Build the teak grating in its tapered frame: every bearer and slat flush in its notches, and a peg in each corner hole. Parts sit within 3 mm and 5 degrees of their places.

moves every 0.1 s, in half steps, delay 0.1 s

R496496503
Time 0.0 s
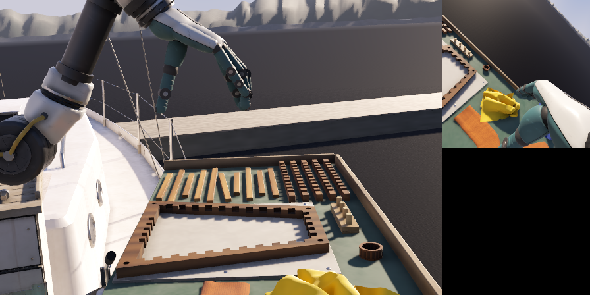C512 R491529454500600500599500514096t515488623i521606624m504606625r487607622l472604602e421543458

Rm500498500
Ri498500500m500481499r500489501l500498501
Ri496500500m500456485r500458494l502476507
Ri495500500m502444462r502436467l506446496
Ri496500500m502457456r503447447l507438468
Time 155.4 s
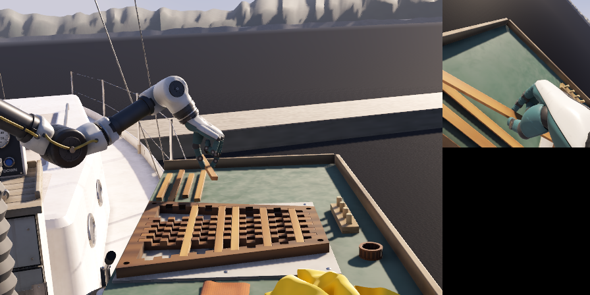C512 R484593618485599499597515518004t515533624i516560625m507545563r490543556l478542551e402569577

R481498445496472521500
R488498470498484513500
R494496489
hold
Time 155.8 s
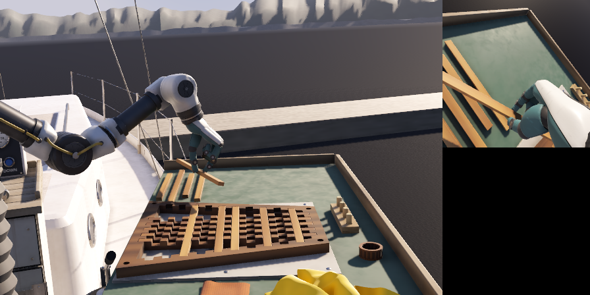C512 R481593609473596494590527534004t515533624i516560625m507545563r490543556l478542551e406570571

hold
hold
B498500496
B494501485
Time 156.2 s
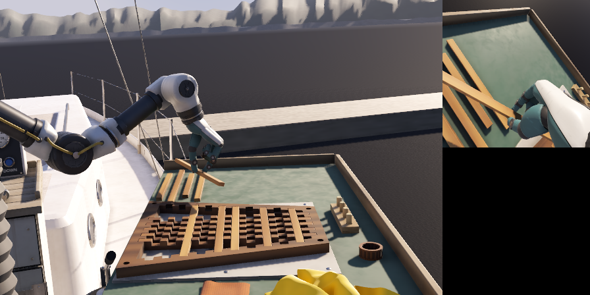C512 R481593609473596494590527534004t515533624i516560625m507545563r490543556l478542551e406570571

B488501468
B482502452
B477503440
R493494497 B473503431
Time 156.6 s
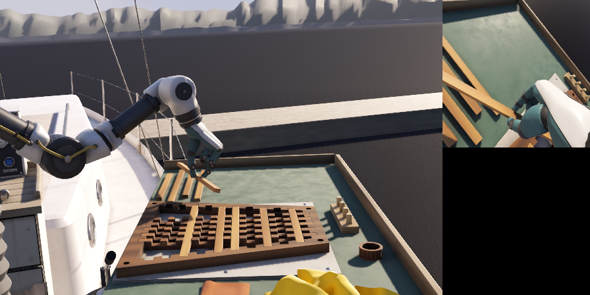C512 R480593589473596496593527524004t515533624i516560625m507545563r490543556l478542551e399570557

B472503428
B473504429
B475504434
B479503444
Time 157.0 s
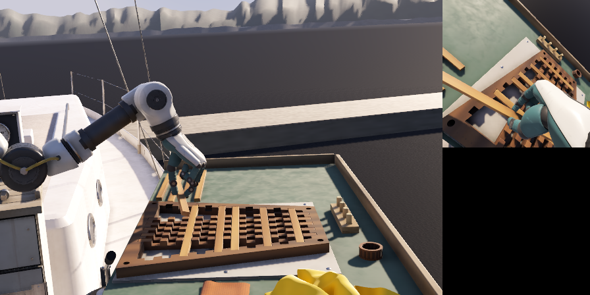C512 R469593550473596502596527505004t515533624i516560625m507545563r490543556l478542551e385570536

B485501459
B491501475
hold
Rt502508498
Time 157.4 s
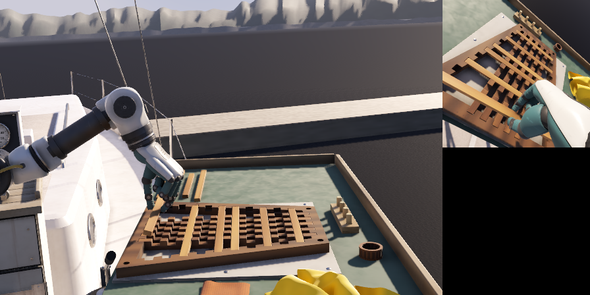C512 R461593532473596505596527494004t515533624i516560625m507545563r490543556l478542551e378570528

hold
hold
hold
hold
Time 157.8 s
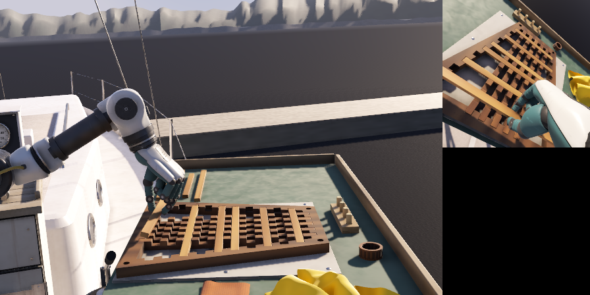C512 R462593533473596505596527495004t516533624i516560625m507545563r490543556l478542551e378570528

hold
hold
hold
R498522498502498498500
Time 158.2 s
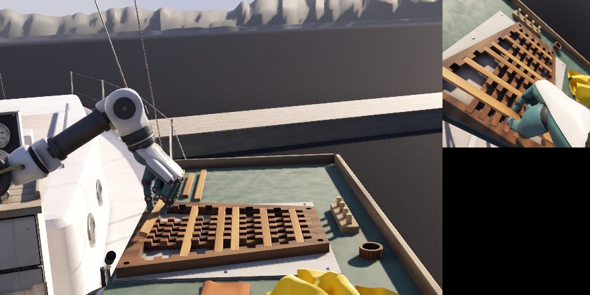C512 R462593532473596505596527495004t516533624i516560625m507545563r490543556l478542551e378570528

R497542495502494498500
R495540493
hold
hold
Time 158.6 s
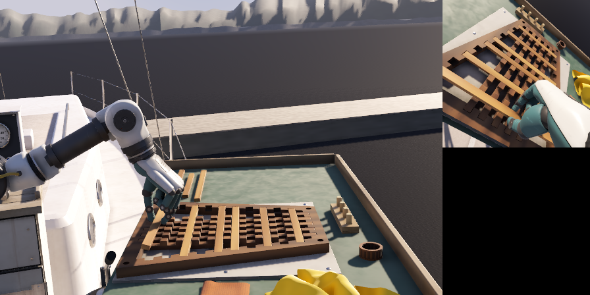C512 R462599531474596505596527497004t516533624i516560625m507545563r490543556l478542551e376572527

hold
hold
R498500502502500498500
R498504502
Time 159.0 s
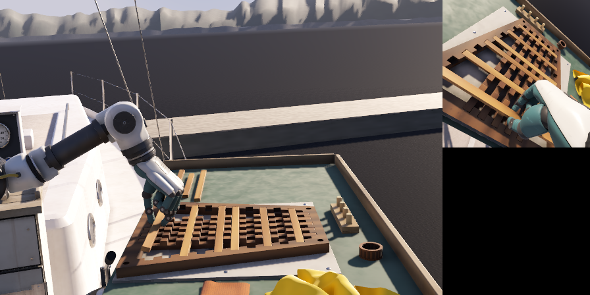C512 R462599532474596505596526497004t516533624i516560625m507545563r490543556l478542551e376573527

R496510501
R496510501
R497508505t500507498
R500502508
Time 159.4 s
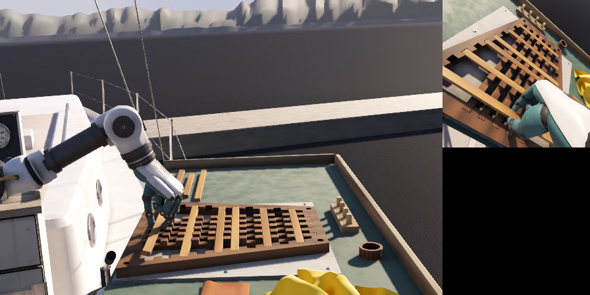C512 R462602532475597506597526497004t516533624i516560625m507545563r490543556l478542551e375574526

R497502507502500500500
R498504502504500499500
R500504500
R502500500504500497500
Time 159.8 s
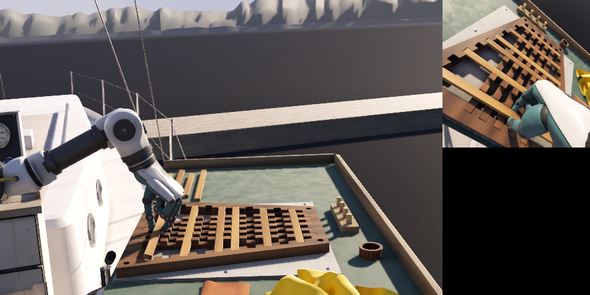C512 R462603532475596507597526498004t515533624i516560625m507545563r490543556l478542551e374574526

R502498500500500492500
R498498500501500484500
R494500501499500474500
R490500502499500465500
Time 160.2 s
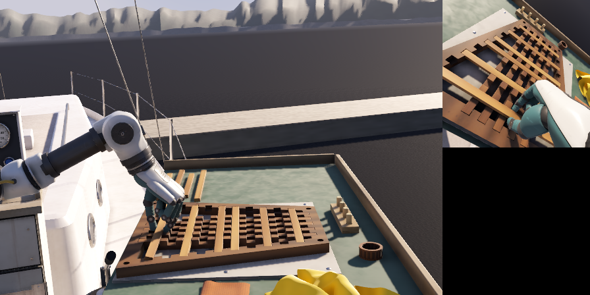C512 R462604532481598508598519498005t515533624i516559625m507545563r490543556l478542551e371578525

R488500502499500464500
R490500502500500469500
R492502502
R496502501499500496500
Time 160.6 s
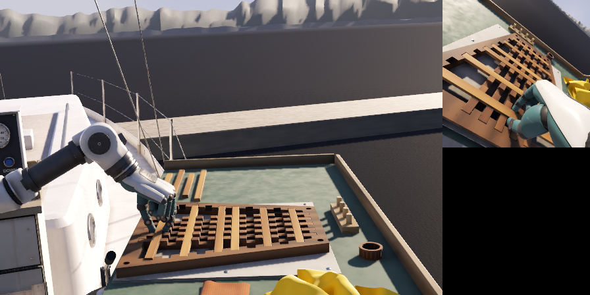C512 R462604532503600507600498498005t515533624i516559625m507545563r490543556l478542551e361585524

hold
hold
hold
Rt500506498i501495498
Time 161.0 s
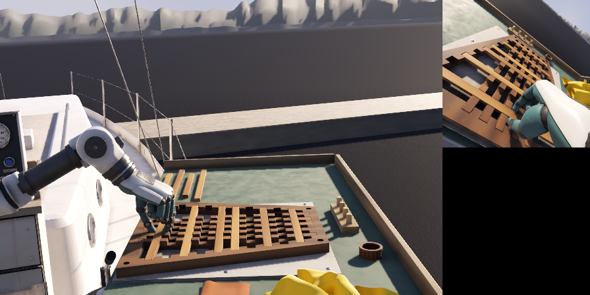C512 R462605532503600507600498498004t515533624i516560625m507545563r490543556l478542551e361585524

R498498502t500502500i500498500
Rt500499500i500501500
R498496502t500496500i500503500
hold
R496490501
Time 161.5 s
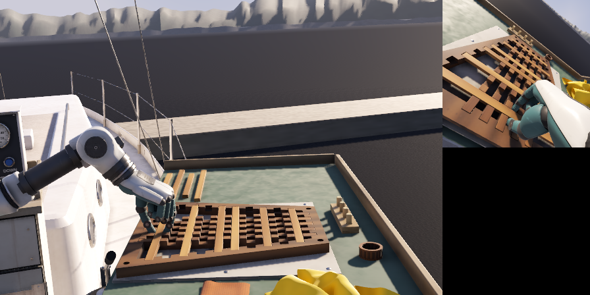C512 R462605532503600507600498498008t515531624i516562625m507545563r490543556l478542551e362585524

R496476501
R499460504
R513444524498508500500m500500502r500499502l500499501
R528442549498516500500i499501500m500499505l501498503
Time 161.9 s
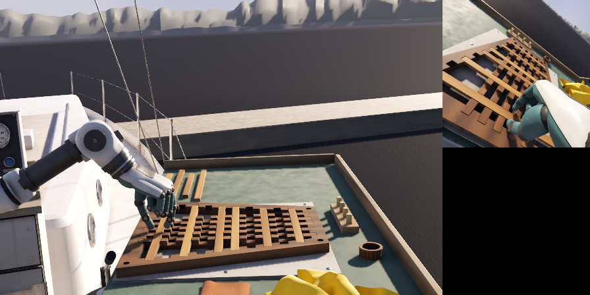C512 R462599533503600507600498497010t515529624i516563625m507545564r490543557l478541551e364583526

R546458577496524501500m500500505r500498506l501498505
R555480593494530501500m500499506r500500504
R556492599492532502500m499501504r500499503
R554494597492532502500m499500502r500500502l500500502
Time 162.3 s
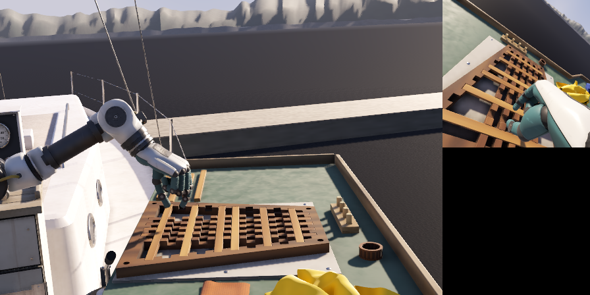C512 R473594549502600503598499479010t515529624i515564625m507544570r490541562l479539556e372572543

R545496585494528501500m500500502r500500502
R536496568496522501500m500500502r500500502l500500502
R521496543498514498500r500500502l500500502
Rm500500502
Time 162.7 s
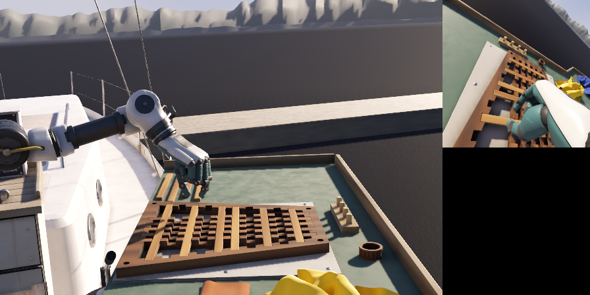C512 R481594562501600500593499464010t515529624i515564625m506544572r490541564l478539558e379557552

Rr500500502
R496498501500500500500r500499501l501500501
Rr500499501
hold
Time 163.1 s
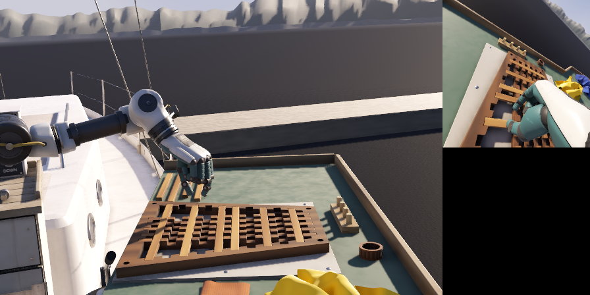C512 R481594563502600500593498463010t515529624i515564625m507544574r490540566l479539559e380556552

B501500503
B503501513
B507502530
B511504547
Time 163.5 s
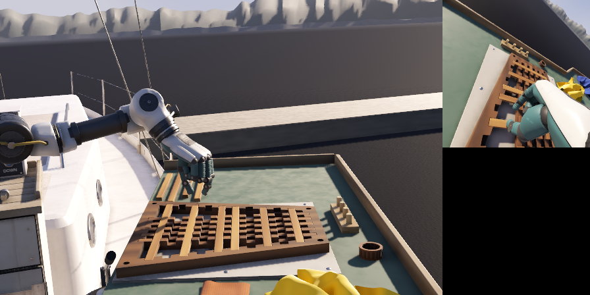C512 R481594570502600500594498467010t515529624i515564625m507544574r490540566l479539560e381556556

B514505560
B516506567
B516506568
R496494499 B515506564
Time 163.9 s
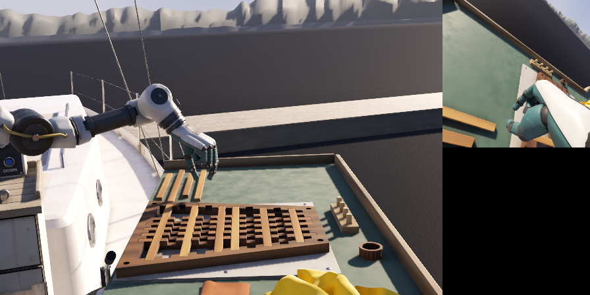C512 R483594608501600500599499485010t515529624i515564625m507544574r490540566l479539560e386556575

B513505555
B510503540
B505501523
hold
